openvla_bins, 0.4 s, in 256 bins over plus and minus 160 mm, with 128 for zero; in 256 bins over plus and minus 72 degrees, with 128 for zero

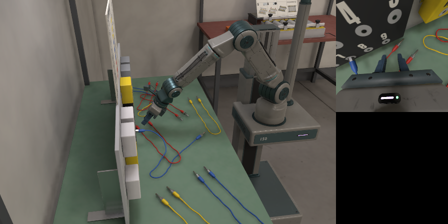R -105 38 1394, -55 63 54, 23 -51 83, 32. Base. Camera 821, -2 -85 -52

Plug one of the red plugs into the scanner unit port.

116 134 148 130 121 134 73 128 128 128
